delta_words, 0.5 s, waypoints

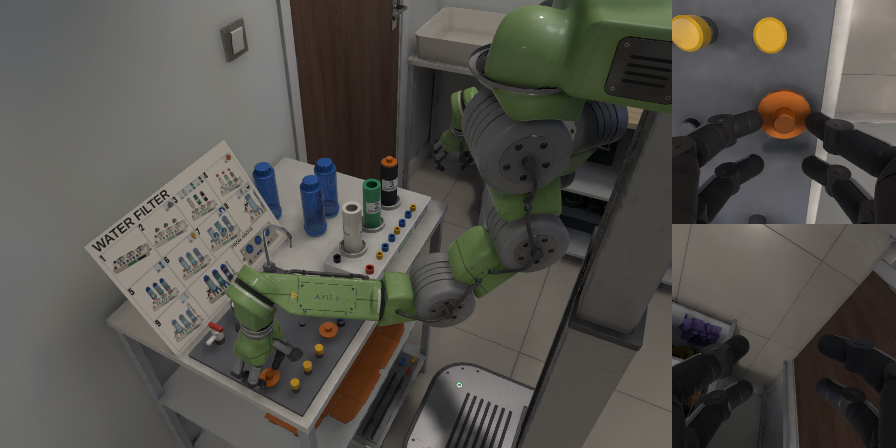R 300 886 1266, 0 94 35, -100 0 -2, 47, tips 19 -32 147, 18 32 146, -18 32 147, -18 -32 147. L -196 871 565, -12 99 7, -50 0 -87, 29, tips 19 22 146, 18 -23 147, -18 -23 147, -18 22 146. Base. Camera 912, -4 66 75, 100 5 0

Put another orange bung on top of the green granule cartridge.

R right 0 close 1i500500500m500500500r500500500 L right 0 close 7t500498500i500503500m500509500r500491500 B500500500
